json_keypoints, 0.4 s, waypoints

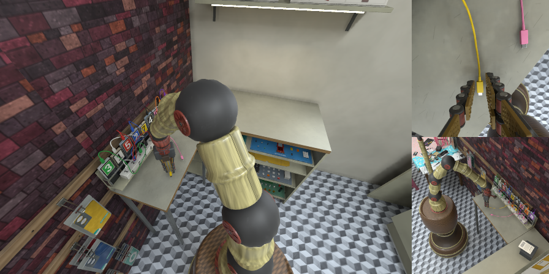R 543 40 40, 0 0 -100, -29 -96 0, 19. Base. Camera 45 147 766, 58 -39 -72, -56 -83 0
{"arm": {"points": [542.4, 40.3, 160.2, 548.3, 59.2, 40.2, 537.0, 21.4, 40.2]}, "base": [0.0, 0.0, 0.000]}

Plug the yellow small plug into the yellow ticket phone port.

{"arm": {"points": [543.6, 39.7, 138.0, 550.9, 58.7, 18.1, 539.3, 21.0, 17.9]}, "base": [0.0, 0.2, 0.000]}
